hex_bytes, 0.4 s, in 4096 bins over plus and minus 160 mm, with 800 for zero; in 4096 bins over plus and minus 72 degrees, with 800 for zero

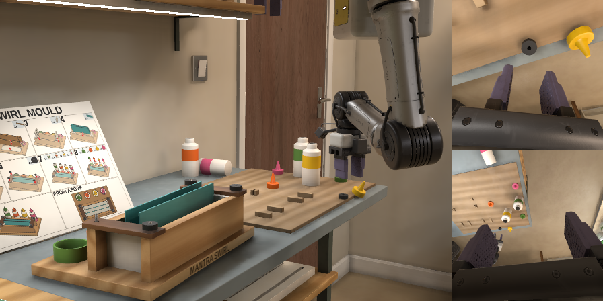R 134 -128 1981, 0 100 0, 52 0 85, 94. L 317 306 1516, 1 100 0, 88 -1 47, 39. Base. Camera 388, 0 16 99, 100 0 0

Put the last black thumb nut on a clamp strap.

8008008008008008000008D97F69CD806803800948800800800
